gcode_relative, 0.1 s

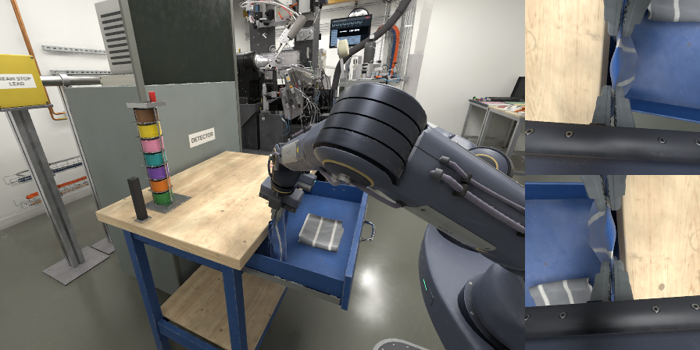R 564 -63 863, 26 24 -93, 96 1 27, 4. L 565 21 863, 27 -25 -93, -96 -1 -28, 4. Base. Camera 313 594 1247, 42 -83 -37, -89 -45 -3

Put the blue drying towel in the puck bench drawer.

T1 G91 G1 X-5.9 Y-0.4 Z-1.7 A0.0 B0.0 C0.0 S1.6
T2 G91 G1 X-6.2 Y0.2 Z-1.9 A0.0 B0.0 C0.0 S1.9
